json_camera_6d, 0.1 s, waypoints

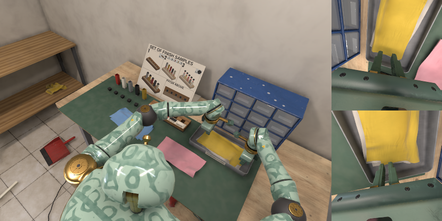R 379 248 952, -2 67 74, 61 -58 54, 10. L 228 103 1007, 11 54 83, -61 70 -38, 22. Base. Camera 884, 5 -69 -72
{"right": {"position": [0.379, 0.248, 0.952], "rotation": [-0.792, -0.465, 0.396, 0.611, -0.581, 0.538], "gripper": 0.010}, "left": {"position": [0.228, 0.103, 1.007], "rotation": [0.788, 0.463, -0.404, -0.605, 0.701, -0.377], "gripper": 0.022}, "base": [0.000, 0.000, 0.000]}

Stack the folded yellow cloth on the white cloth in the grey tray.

{"right": {"position": [0.376, 0.235, 0.940], "rotation": [-0.847, -0.412, 0.336, 0.531, -0.617, 0.581], "gripper": 0.017}, "left": {"position": [0.218, 0.098, 1.005], "rotation": [0.789, 0.462, -0.404, -0.604, 0.702, -0.377], "gripper": 0.022}, "base": [0.000, 0.000, 0.000]}
